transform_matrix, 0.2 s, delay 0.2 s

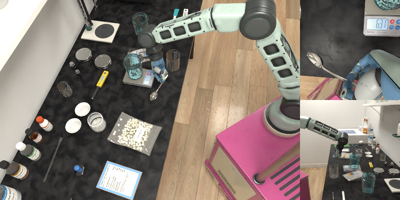R 630 388 876, -91 -2 -41, 40 7 -91, 0, tips 16 32 90, 16 43 91, 6 38 53, -9 36 47, -19 35 42. Camera 83 685 1815, 47 -18 -87, -50 -86 -9
matrix: -0.051 0.403 -0.914 0.630 0.997 0.074 -0.023 0.388 0.058 -0.912 -0.405 0.876; gripper: 0.000; thumb: 0.016 0.032 0.090; index: 0.016 0.043 0.091; middle: 0.006 0.038 0.053; ring: -0.009 0.036 0.047; little: -0.019 0.035 0.042

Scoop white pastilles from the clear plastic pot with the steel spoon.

matrix: 0.066 0.376 -0.924 0.625 0.997 0.011 0.076 0.400 0.039 -0.926 -0.375 0.878; thumb: 0.018 0.040 0.085; index: 0.017 0.037 0.088; little: -0.018 0.035 0.043
